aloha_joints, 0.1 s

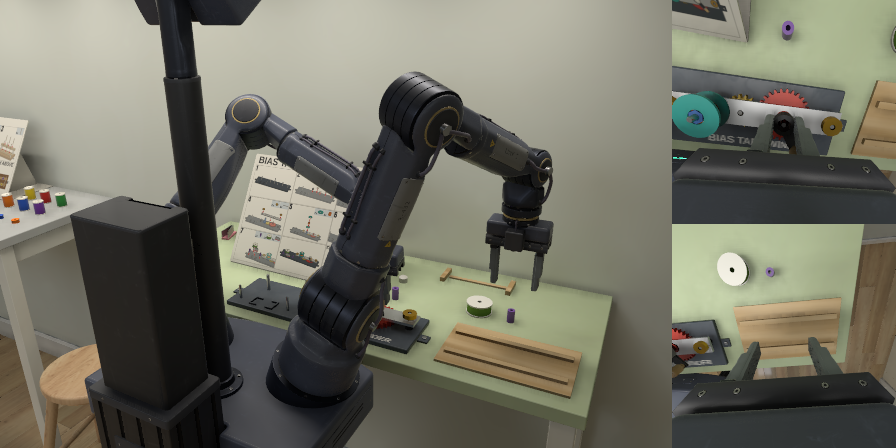R joints 4 5 -23 102 -18 65 -21, 357 -419 152, 0 0 -100, 0 -100 0, 65. L joints -29 56 40 98 -54 65 98, 318 -150 69, 11 -1 -99, 6 -100 2, 27. Torso joints 493. Base. Camera -662 -608 663, 81 46 -37, 48 -87 -2
[-0.512, 0.970, 0.700, 1.703, -0.945, 1.138, 1.719, 0.24, 0.066, 0.090, -0.404, 1.784, -0.308, 1.130, -0.358, 0.59, 0.493, 0.000, 0.000, 0.000]

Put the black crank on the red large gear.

[-0.507, 0.975, 0.709, 1.711, -0.955, 1.140, 1.740, 0.15, 0.066, 0.089, -0.404, 1.785, -0.309, 1.129, -0.358, 0.59, 0.493, 0.000, 0.000, 0.000]
